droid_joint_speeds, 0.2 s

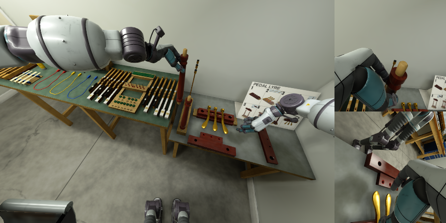R joints 90 79 -104 93 -50 61 25, 536 -479 151, 45 27 -85, -71 69 -15, 47, tips 22 12 153, 22 104 155, 9 54 93. L joints 112 47 -100 120 54 -34 106, 657 -52 477, -6 -73 -68, -100 7 1, 10, tips 22 -37 153, 24 -79 154, 9 -56 79. Torso joints 524. Base. Camera 156 2 789, 59 2 -81, 3 -100 0

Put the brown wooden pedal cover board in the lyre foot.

[0.05, 0.02, 0.03, -0.04, -0.33, 0.43, -0.41, 0.60, 0.000, 0.000, 0.000, 0.000, 0.000, 0.000, 0.000, 0.000, 0.000, 0.00, 0.00, 0.00, 0.00, 0.00, 0.00, 0.00, 1.00, 0.000, 0.000, 0.000, 0.000, 0.000, 0.000, 0.000, 0.000, 0.000, 0.000, 0.000, 0.000, 0.00]
